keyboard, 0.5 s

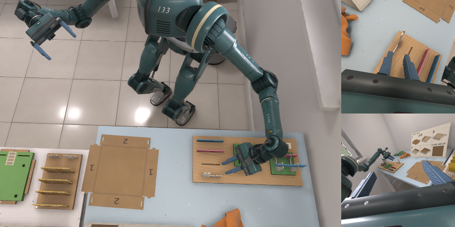R -395 760 590, 71 7 -70, -70 17 -69, 110. L 221 996 197, -66 73 -19, -29 0 96, 26. Base. Camera 1874, 0 92 39, 100 0 0

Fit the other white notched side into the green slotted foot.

L> a28 f2 s20 k1 e17
